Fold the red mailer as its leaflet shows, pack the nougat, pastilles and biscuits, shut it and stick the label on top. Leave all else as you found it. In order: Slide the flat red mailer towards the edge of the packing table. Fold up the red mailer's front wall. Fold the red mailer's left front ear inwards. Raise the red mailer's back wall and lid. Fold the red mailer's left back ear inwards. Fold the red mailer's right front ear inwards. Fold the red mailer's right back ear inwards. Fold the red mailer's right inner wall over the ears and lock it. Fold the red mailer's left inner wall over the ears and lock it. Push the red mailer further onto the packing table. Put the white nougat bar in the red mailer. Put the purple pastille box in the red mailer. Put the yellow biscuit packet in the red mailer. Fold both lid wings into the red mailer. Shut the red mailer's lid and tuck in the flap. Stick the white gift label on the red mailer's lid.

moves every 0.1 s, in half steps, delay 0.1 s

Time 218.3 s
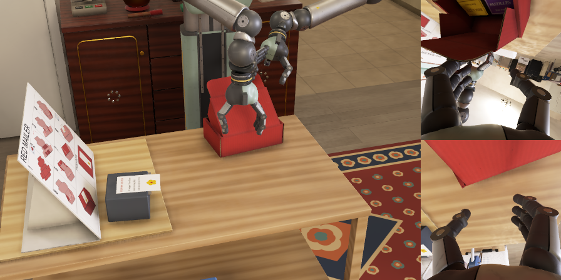C531 R525705612499600499599501513082t500450645i523549647m500549647r477549647e480614670 L545687661475546415596526486074t500547645i523455647m500455647r477455646e642643742

R538528548r500508500
R517536542 Li500501499
R503538527
R498532512
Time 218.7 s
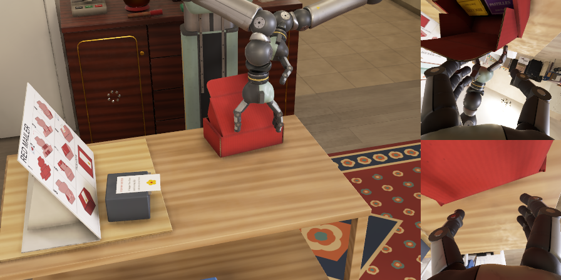C531 R535710622499600499599501513102t500440645i523560647m500560647r477560647e482616671 L545687661475546415596526486074t500547645i523455647m500455647r477455646e642643741

R497518504 Li500499500
hold
hold
Li500499500
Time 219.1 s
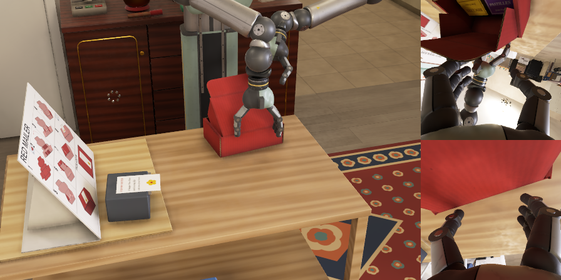C531 R535715623499600499599501513104t500438645i523560647m500560647r477560647e482619671 L545687661475546415596526486074t500547645i523455646m500455647r477455646e642643741

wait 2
R495500503 L493504505
hold
R496500501
R496500501 Li500499501
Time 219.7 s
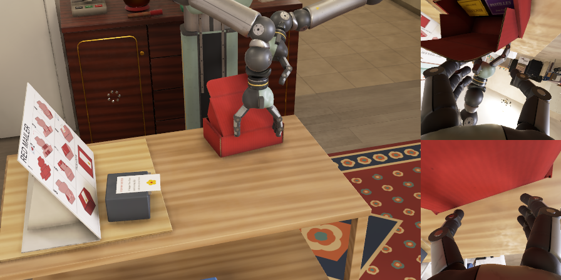C531 R535715623500600499599501513104t500438645i523560647m500560647r477560647e481619670 L545687661475546415595526486074t500547645i523455646m500455647r477455646e641644741

L497502504
R497498504
R499484508500496500500 Li500499500
R499476514500492500500
R499488518500490500500
